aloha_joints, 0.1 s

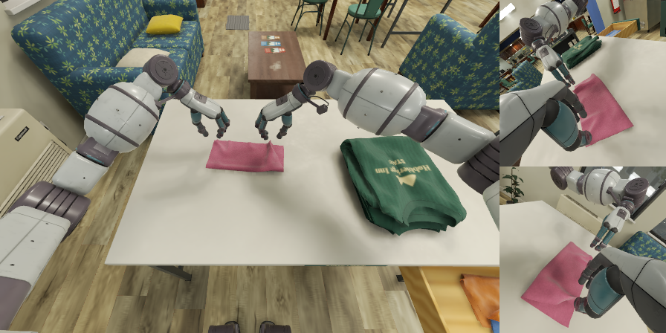R joints 86 42 -71 92 97 -63 -47, 714 -87 886, 0 2 -100, 5 100 2, 30, tips 21 33 153, 30 83 155, 6 84 155. L joints 66 33 -36 89 82 -88 -57, 719 140 892, 0 -2 -100, 4 100 -2, 30, tips 22 -33 153, 30 -83 154, 6 -83 154. Torso joints 475. Base. Head 0 55. Camera 190 0 1426, 57 0 -82, 0 -100 0
[1.156, 0.574, -0.624, 1.559, 1.436, -1.533, -0.994, 0.25, 0.022, -0.033, 0.153, 0.030, -0.083, 0.154, 0.006, -0.083, 0.154, 1.494, 0.727, -1.232, 1.602, 1.685, -1.100, -0.825, 0.25, 0.021, 0.033, 0.153, 0.030, 0.083, 0.155, 0.006, 0.084, 0.155, 0.475, 0.000, 0.000, 0.000, -0.001, 0.961]

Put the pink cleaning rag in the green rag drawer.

[1.157, 0.575, -0.623, 1.563, 1.439, -1.536, -0.990, 0.25, 0.021, -0.032, 0.154, 0.030, -0.083, 0.155, 0.006, -0.084, 0.155, 1.496, 0.728, -1.230, 1.606, 1.687, -1.104, -0.821, 0.26, 0.021, 0.033, 0.153, 0.030, 0.083, 0.154, 0.006, 0.084, 0.155, 0.475, 0.000, 0.000, 0.000, -0.001, 0.959]
